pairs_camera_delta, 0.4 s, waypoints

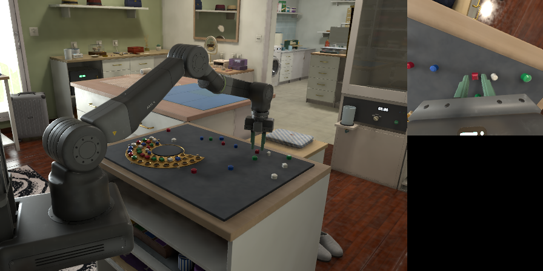R 220 45 1375, -2 94 33, 95 12 -29, 28. Base. Camera 533, 2 -94 -33

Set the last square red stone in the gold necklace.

position x=+0 y=+10 z=+4 | base forward=+0 left=+0 turn_left=+0.0
